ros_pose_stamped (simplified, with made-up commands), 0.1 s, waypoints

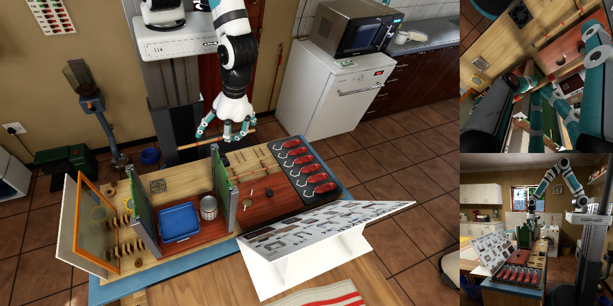R 508 85 289, -1 -2 -100, 100 0 -1, 8, tips 0 -12 147, 90 -30 145, 7 10 146, -7 10 146, -89 -29 145. Base. Camera 940 -98 757, -60 25 -76, 35 94 4
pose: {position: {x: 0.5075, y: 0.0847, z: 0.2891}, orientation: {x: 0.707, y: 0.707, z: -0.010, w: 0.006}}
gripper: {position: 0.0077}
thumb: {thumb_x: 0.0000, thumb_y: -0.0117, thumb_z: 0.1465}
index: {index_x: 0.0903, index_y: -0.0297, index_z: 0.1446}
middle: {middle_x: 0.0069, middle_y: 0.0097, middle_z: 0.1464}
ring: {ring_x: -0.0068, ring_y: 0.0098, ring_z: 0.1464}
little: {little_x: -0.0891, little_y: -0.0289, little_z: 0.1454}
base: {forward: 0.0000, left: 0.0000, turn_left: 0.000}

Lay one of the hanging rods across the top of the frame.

pose: {position: {x: 0.5152, y: 0.0654, z: 0.3094}, orientation: {x: 0.708, y: 0.706, z: -0.002, w: -0.001}}
gripper: {position: 0.0000}
thumb: {thumb_x: 0.0000, thumb_y: -0.0031, thumb_z: 0.1419}
index: {index_x: 0.0889, index_y: -0.0288, index_z: 0.1454}
middle: {middle_x: 0.0028, middle_y: 0.0036, middle_z: 0.1425}
ring: {ring_x: -0.0033, ring_y: 0.0040, ring_z: 0.1426}
little: {little_x: -0.0896, little_y: -0.0294, little_z: 0.1452}
base: {forward: -0.0002, left: -0.0005, turn_left: -0.001}
